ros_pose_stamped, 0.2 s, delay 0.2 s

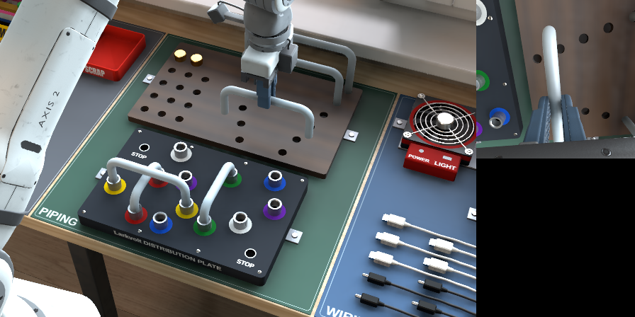R 625 -201 94, 1 0 -100, 99 -11 1, 12. Camera -251 -409 939, 64 19 -74, 27 -96 -1
pose: {position: {x: 0.6249, y: -0.2011, z: 0.0942}, orientation: {x: 0.746, y: 0.666, z: 0.002, w: 0.004}}
gripper: {position: 0.0123}

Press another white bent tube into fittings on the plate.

pose: {position: {x: 0.5300, y: -0.1897, z: 0.1030}, orientation: {x: 0.746, y: 0.666, z: 0.000, w: 0.001}}
gripper: {position: 0.0003}
